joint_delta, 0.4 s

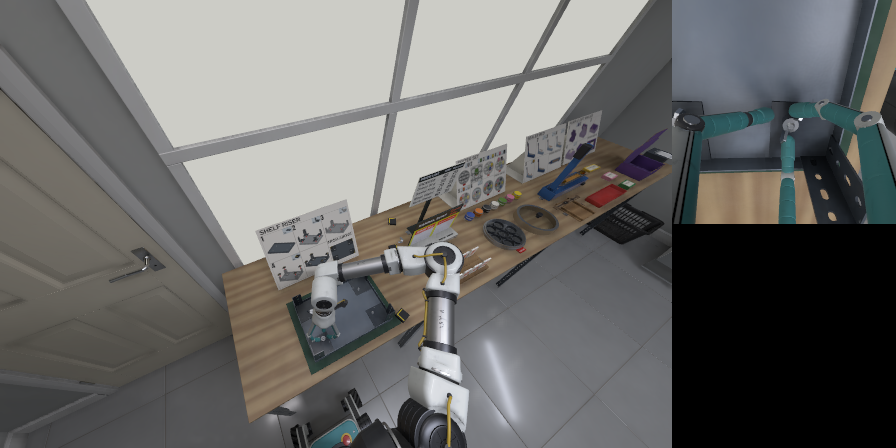R joints 117 47 -116 118 -76 70 91, 414 -107 25, -10 10 -99, -89 44 13, 26, tips 0 -19 200, 18 3 199, -16 15 200. Torso joints 243. Base. Camera 169 -43 961, 59 -29 -75, -44 -90 0

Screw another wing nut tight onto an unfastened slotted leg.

R501492488495500493589498t500500500i496516500m503483497 T505 B500500500
